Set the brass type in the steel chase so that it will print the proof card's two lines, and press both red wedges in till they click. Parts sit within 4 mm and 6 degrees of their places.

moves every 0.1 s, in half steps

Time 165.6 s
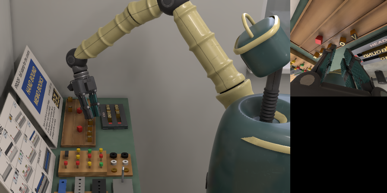C525 R458731683531588464575500566024e530606673

hold
R502508502
R504516503
R502520502
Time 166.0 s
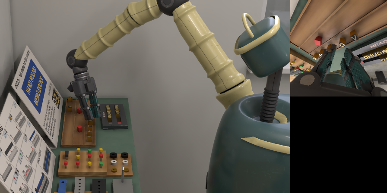C525 R458733684531588464575501566024e530607674

R500518500
R500512498
R502506498500500500476
hold
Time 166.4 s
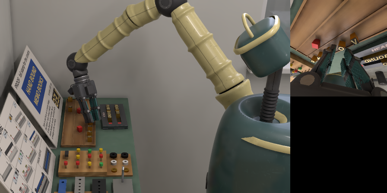C525 R458736684531588464575501566024e529608674

hold
hold
hold
R498490500
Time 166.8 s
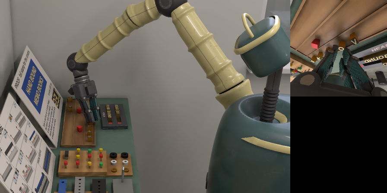C525 R458736684531588464575501566016e529608674

R500480500
R500470498
R502464498500502500500
R513464507498508502500
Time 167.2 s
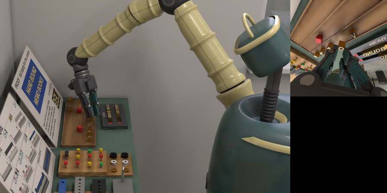C525 R459729684530588464576501565016e531605673

R531468518495518505500
R561480534492534511500
R584492549491548515500
R598502553490554519500
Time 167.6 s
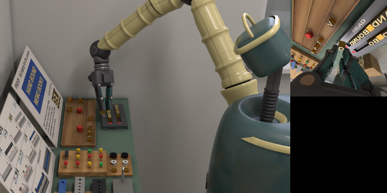C525 R473726692510588453591512540016e549599682

R594508550492552519500
R570514538495540513500
R541516522499524506500
R517512509502510500500
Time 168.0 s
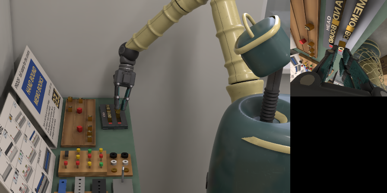C525 R486729699489586450597521515016e570595692

R504504501502502500500
hold
hold
R500500500
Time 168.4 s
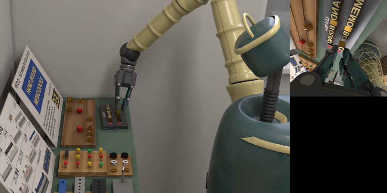C525 R486729700489586450597521515016e571595691

R500504500
R498508498
R498510498
R500510498
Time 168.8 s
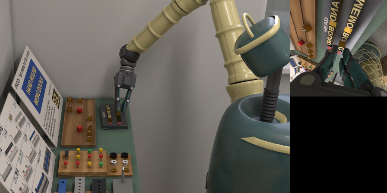C525 R486731699489586450597521515016e570596692

R500510498
R500510498
R500508500
R500506500
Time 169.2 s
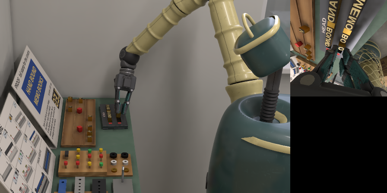C525 R486734699489586450597521515016e569597693

R502504500
hold
R502502498500500498500
R500502498501500494500
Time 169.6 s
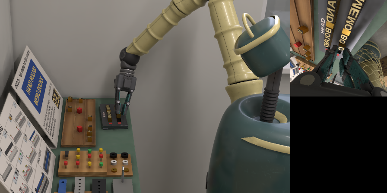C525 R486734699490586450597520515016e568597693

R496504499503500486500
R494506499504500480500
R492506499504500478500
R494506501504500480500
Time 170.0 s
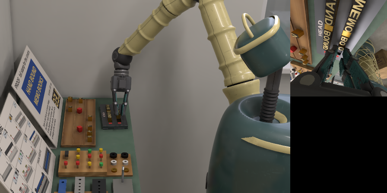C525 R485736699502588453599506515016e558597687

R494504501501500486500
R496504501500500492500
R500502502501500496500
R500500502
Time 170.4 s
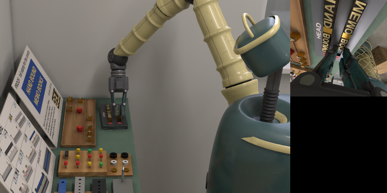C525 R484736700507588453599500515016e552598684

hold
hold
R500500500502500500510
R500500500502500500508
hold
